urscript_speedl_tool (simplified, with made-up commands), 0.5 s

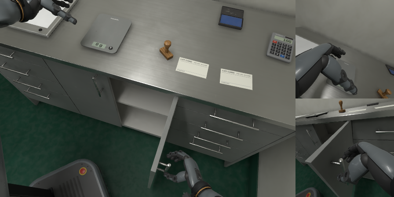R 92 740 128, -67 71 21, 30 0 95, 47, tips 16 15 123, 26 78 125, 6 79 124, -15 78 121. L -244 410 561, 79 57 23, 27 2 -96, 96, tips 17 13 122, 29 -106 124, 6 -107 125, -18 -107 121. Camera 1546, 1 87 48, 100 -2 0

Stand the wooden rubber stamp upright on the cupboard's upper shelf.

right: speedl(in_tool([0.051, 0.011, -0.053, -0.52, 0.11, 0.40]), a=5)
right: rq_move(127)
right: set_thumb([0.000, 0.000, 0.000])
right: set_index([0.001, 0.002, 0.000])
right: set_middle([0.000, 0.000, 0.000])
right: set_ring([0.000, 0.000, 0.000])
left: speedl(in_tool([-0.001, 0.001, 0.000, 0.00, 0.00, 0.00]), a=5)
left: rq_move(0)
left: set_thumb([0.000, 0.000, 0.000])
left: set_index([0.000, 0.000, 0.000])
left: set_middle([0.000, 0.000, 0.000])
left: set_ring([0.000, 0.000, 0.000])
